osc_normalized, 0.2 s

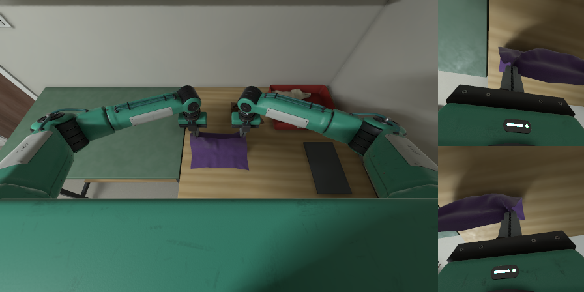R 560 -108 166, 0 0 -100, -1 -100 0, 2. L 561 105 167, -1 0 -100, 0 -100 0, 2. Base. Head 0 60. Camera 123 0 814, 50 0 -87, 0 -100 0

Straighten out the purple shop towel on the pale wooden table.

[0.094, -0.004, -0.101, 0.000, 0.000, 0.000, 0.99, 0.093, 0.000, -0.107, 0.000, 0.000, 0.000, 0.99, 0.000, 0.000, 0.000, 0.000, 0.000]
